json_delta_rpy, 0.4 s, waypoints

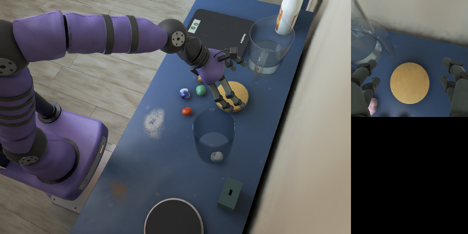R 585 339 86, 62 13 -77, 20 -98 0, 115, tips 18 -66 147, 18 65 147, -18 65 146, -18 -65 146. Camera 635 -64 755, -25 35 -90, 93 33 -12

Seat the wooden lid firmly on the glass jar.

{"arm": {"position": {"x": -0.5, "y": 1.4, "z": -8.7}, "rotation": {"roll": 0.0, "pitch": 0.0, "yaw": 0.5}, "thumb": {"thumb_x": 0.0, "thumb_y": 0.1, "thumb_z": 0.0}, "index": {"index_x": 0.0, "index_y": 0.4, "index_z": -0.1}, "middle": {"middle_x": 0.0, "middle_y": 0.4, "middle_z": -0.1}, "ring": {"ring_x": 0.0, "ring_y": -0.4, "ring_z": -0.1}}}
